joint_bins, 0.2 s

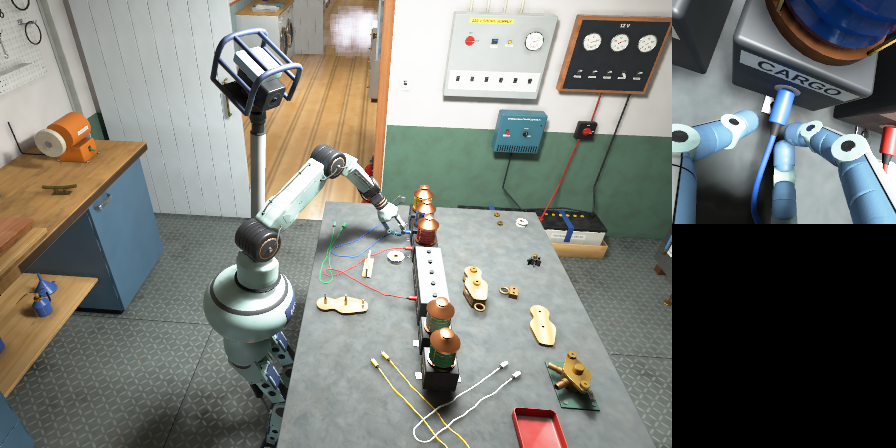R joints -51 51 82 117 -42 18, 508 434 45, 60 -11 -79, -17 -99 0, 18, tips 0 -32 147, 8 4 147, -9 5 147. Torso joints 309. Base. Camera 352 -1206 1196, -7 82 -57, 100 9 1

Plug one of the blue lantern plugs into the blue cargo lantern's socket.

127 128 129 127 128 130 13 128 133 129 125 126 128 132 125 128 128 128 128 128
